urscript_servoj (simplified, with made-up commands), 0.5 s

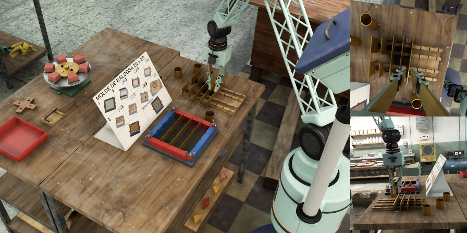R joints 28 37 114 2 30 60, 644 -324 100, 0 2 -100, -100 -1 0, 20. Torso joints 166. Base. Camera -55 1171 1403, 39 -62 -68, -85 -53 0
servoj([0.4919, 0.6444, 1.9846, 0.0314, 0.5180, 1.0416])
rq_move(226)
set_torso([0.166])
set_base([0.000, 0.000, 0.0000])

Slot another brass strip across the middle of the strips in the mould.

servoj([0.4889, 0.6587, 1.9925, 0.0011, 0.4868, 1.0710])
set_base([0.000, 0.000, -0.0003])
